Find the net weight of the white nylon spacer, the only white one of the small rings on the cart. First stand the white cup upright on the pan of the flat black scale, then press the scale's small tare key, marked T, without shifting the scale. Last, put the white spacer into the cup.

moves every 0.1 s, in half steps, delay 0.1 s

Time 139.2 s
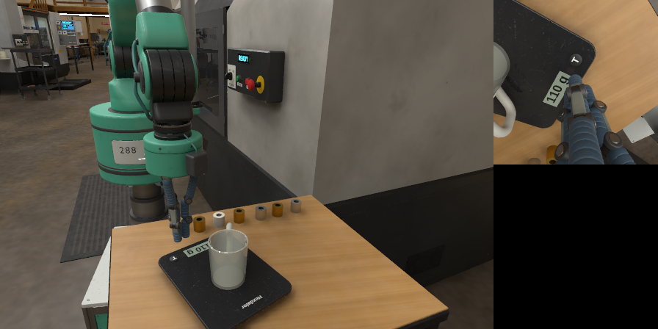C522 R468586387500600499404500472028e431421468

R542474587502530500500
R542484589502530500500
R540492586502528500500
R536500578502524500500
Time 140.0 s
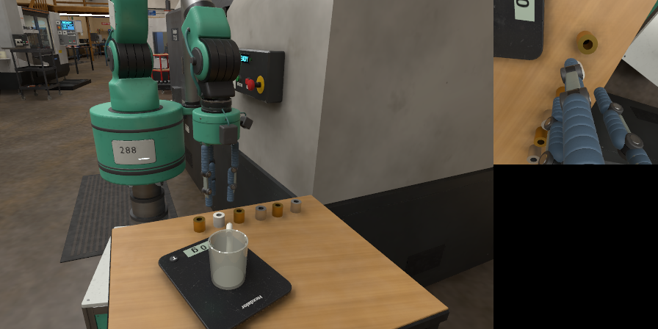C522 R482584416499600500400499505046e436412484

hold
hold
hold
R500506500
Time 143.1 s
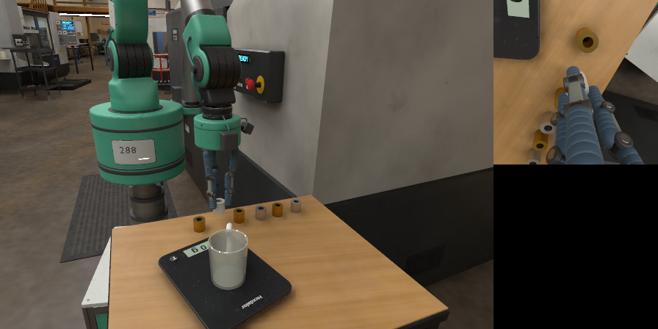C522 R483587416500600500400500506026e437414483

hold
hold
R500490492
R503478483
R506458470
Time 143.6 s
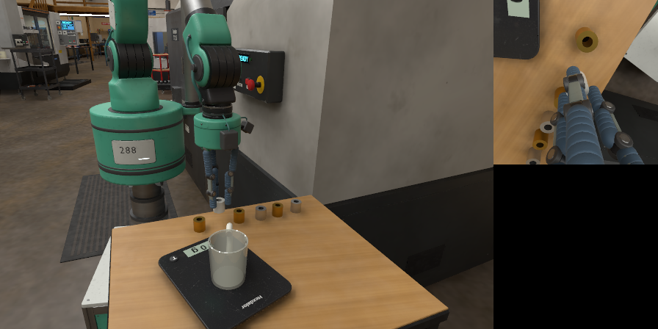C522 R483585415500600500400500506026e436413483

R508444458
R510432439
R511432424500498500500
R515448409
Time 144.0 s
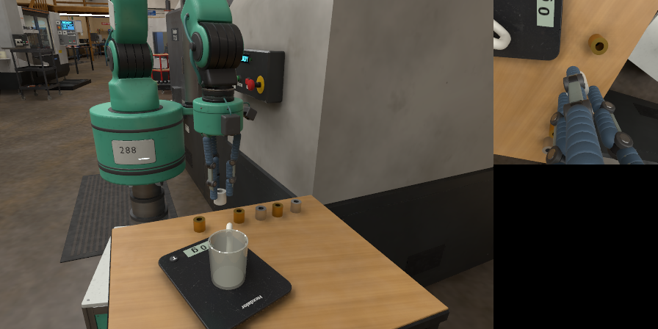C522 R485573404500600500400500505026e434411482

R517468399
R519492392
R518504394
R518506405
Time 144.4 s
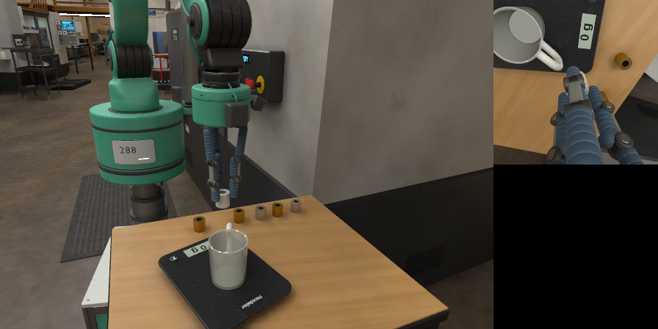C522 R488567383500600501400500505026e437419469

R515506420
R509504441
R505504464498498500500
R503500485
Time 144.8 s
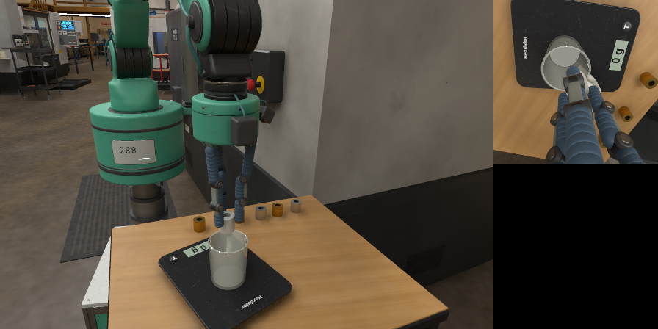C522 R491569367500600501400500505026e440427461

hold
hold
hold
R502510500
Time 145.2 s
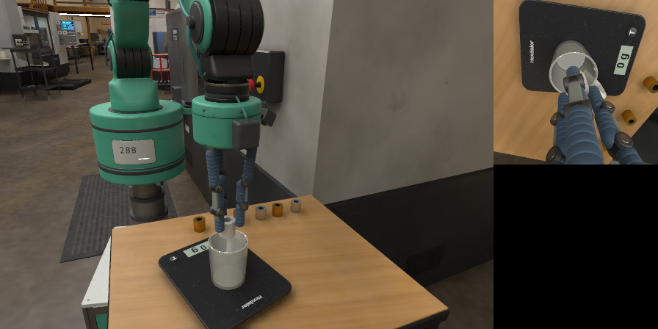C522 R491569366500600500400500504026e440427461

R502520500
R502532500
R500534500
R500532500
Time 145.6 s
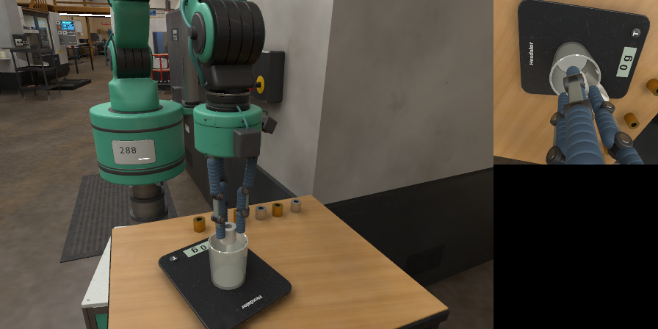C522 R491574366500600500400500504026e441430459

R500524500
R500512502
hold
hold
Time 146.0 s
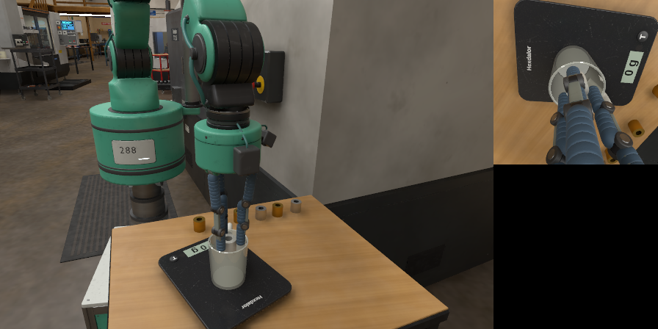C522 R491578366500600500400500504026e441431458

hold
R498506500
R498512500
R500516500
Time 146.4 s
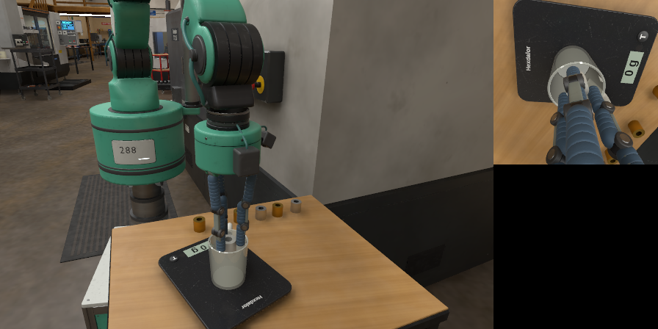C522 R491579366500600500400500504026e442432458

R500514500
R500510500
R500506500500500500510
R500502500500500500504
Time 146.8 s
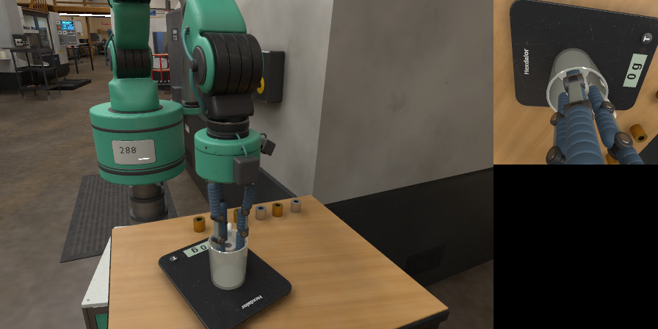C522 R491582366500600500400500504026e442433457

hold
R500498500
hold
hold
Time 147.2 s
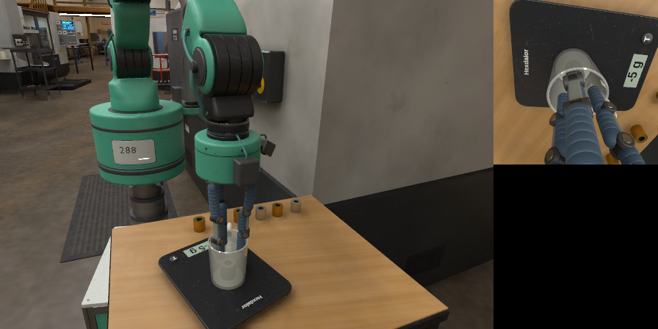C522 R491582366500600500400500504030e442433457

R500498500500500500490
R500498500500500500490
hold
hold
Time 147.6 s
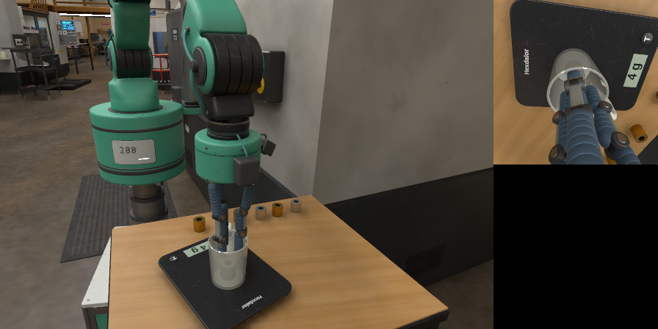C522 R491582366500600500400500504020e442433457

hold
hold
R500500500500500500503
hold
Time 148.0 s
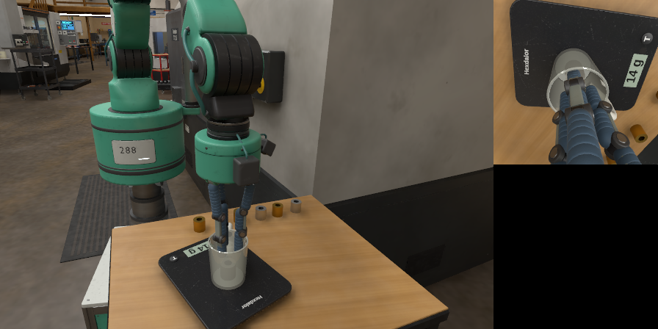C522 R491582366500600500400500504023e442433457

hold
hold
R500488500
R500474500
R500458500
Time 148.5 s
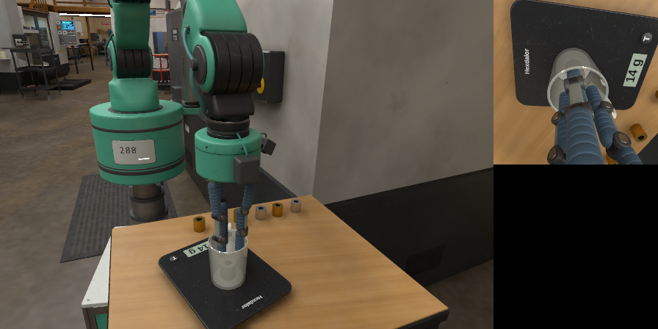C522 R491579366500600500400500504023e442432458

R498446502
R500426500
R500410500500500500540
R500410500500500500540
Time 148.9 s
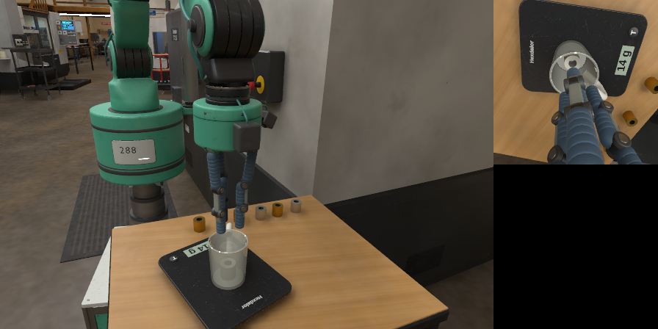C522 R491565366500600500400500504023e439425463

R500420500500500500540
R500442500500500500540
R500464500500500500540
R500484500502500500540
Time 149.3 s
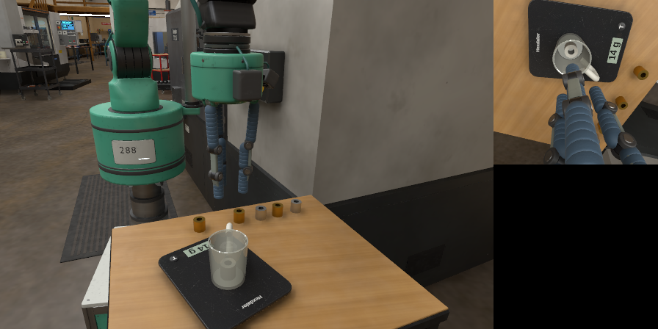C522 R491552366500600499400500504057e437420467

R500496500502500500540
R500502500500500500540
R500500500500500500540
R500498500500500500529
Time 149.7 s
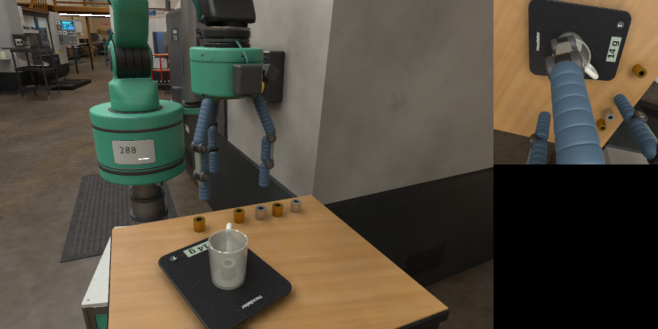C522 R491551366500600500400500504115e437420467

hold
hold
hold
hold
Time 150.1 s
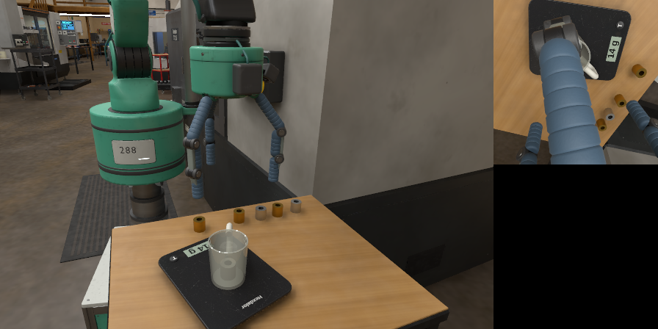C522 R491551366500600500400500504128e437420466

hold
hold
hold
hold
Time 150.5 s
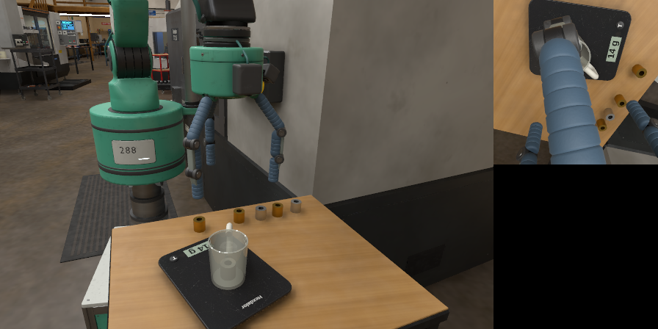C522 R491551366500600500400500504128e437420466

hold
hold
hold
hold
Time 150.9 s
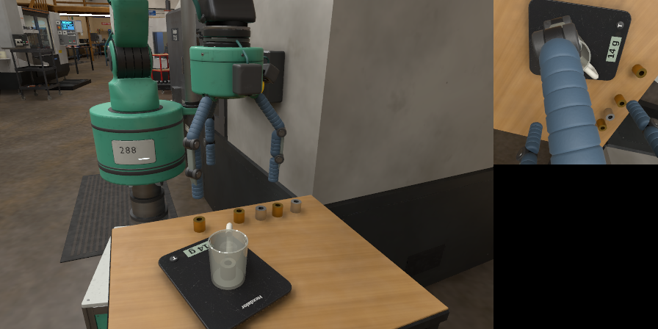C522 R491551366500600500400500504128e437420466

done
